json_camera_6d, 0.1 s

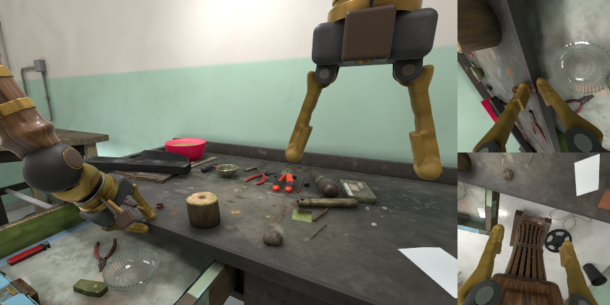R 125 4 235, 1 97 24, 87 11 -48, 100. L -178 142 494, 35 58 74, -36 81 -46, 13. Camera 260, -1 -97 -24
{"right": {"position": [0.125, 0.004, 0.235], "rotation": [0.493, -0.211, 0.844, 0.870, 0.110, -0.481], "gripper": 0.100}, "left": {"position": [-0.178, 0.142, 0.494], "rotation": [0.865, 0.110, -0.490, -0.363, 0.810, -0.460], "gripper": 0.013}}

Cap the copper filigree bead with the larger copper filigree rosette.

{"right": {"position": [0.125, 0.004, 0.235], "rotation": [0.493, -0.212, 0.844, 0.870, 0.111, -0.481], "gripper": 0.100}, "left": {"position": [-0.175, 0.141, 0.498], "rotation": [0.865, 0.110, -0.490, -0.416, 0.703, -0.577], "gripper": 0.013}}
